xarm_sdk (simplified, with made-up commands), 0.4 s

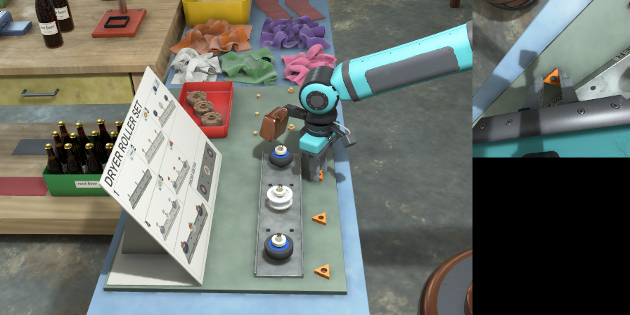R 578 -30 27, 0 0 -100, 35 94 0, 28. Camera 453 1031 882, 23 -76 -60, -97 -24 -7
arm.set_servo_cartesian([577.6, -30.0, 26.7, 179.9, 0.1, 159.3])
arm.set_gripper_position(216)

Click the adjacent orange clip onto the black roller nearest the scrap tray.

arm.set_servo_cartesian([599.9, -35.6, 87.4, 179.8, 0.2, 159.3])
arm.set_gripper_position(0)
